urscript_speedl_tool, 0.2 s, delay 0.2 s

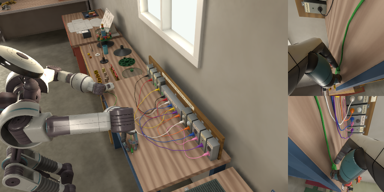R -156 1177 989, 16 62 -76, 98 -3 18, 9, tips 21 37 153, 23 80 155, 9 54 93. L -409 1177 1658, -44 63 64, -81 4 -58, 10, tips 20 -37 153, 23 -80 155, 9 -54 93. Base. Camera 1194, -4 61 79, 100 7 0

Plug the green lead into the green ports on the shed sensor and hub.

speedl(in_tool([-0.001, -0.002, -0.001, 0.02, -0.01, 0.04]), a=5) # right
rq_move(254) # right
set_thumb([-0.003, 0.012, 0.000]) # right
set_index([0.000, -0.016, 0.003]) # right
set_middle([0.000, 0.000, 0.000]) # right
speedl(in_tool([0.000, 0.000, 0.000, 0.00, 0.00, 0.00]), a=5) # left
rq_move(255) # left
set_thumb([0.001, -0.011, 0.000]) # left
set_index([0.000, 0.020, 0.003]) # left
set_middle([0.000, 0.000, 0.000]) # left
set_base([0.000, 0.000, 0.00])
